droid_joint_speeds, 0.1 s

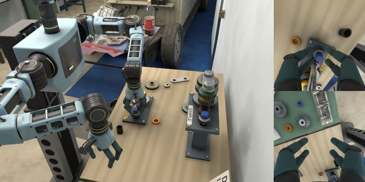R joints 89 92 -87 122 -89 92 52, 367 -385 166, 0 0 -100, -93 37 0, 57, tips 19 -36 131, 19 36 131, -19 37 131, -19 -37 131. L joints 92 10 -104 95 -90 76 -76, 402 -38 84, 0 0 -100, -94 -33 0, 29, tips 18 22 131, 19 -23 131, -19 -23 131, -19 23 131. Torso joints 729. Base. Camera 605 -865 828, -18 78 -60, 98 19 -5

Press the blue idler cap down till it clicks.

[0.00, 0.00, 0.00, 0.00, 0.00, 0.00, 0.00, 0.49, 0.000, 0.000, 0.000, 0.000, 0.000, 0.000, 0.000, 0.000, 0.000, 0.000, 0.000, 0.000, 0.01, -0.04, 0.01, 0.14, -0.02, 0.00, 0.19, 0.74, 0.000, 0.000, 0.000, 0.000, 0.000, 0.000, 0.000, 0.000, 0.000, 0.000, 0.000, 0.000, 0.000, 0.000, 0.000, 0.00]
